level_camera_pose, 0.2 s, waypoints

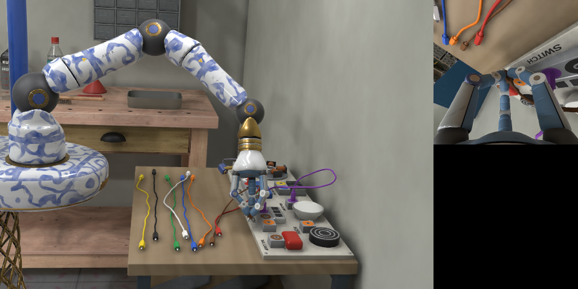R 114 508 1217, 4 88 -47, 95 11 29, 5, tips 0 -8 144, 12 5 146, -10 3 145. Base. Camera 562, 2 27 96, 100 -6 0
R529627554504588453595511529005t500500500i500500500m500500500 B500500500

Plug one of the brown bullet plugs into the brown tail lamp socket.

R529627554504588453595511529008t500512493i474486480m526495484
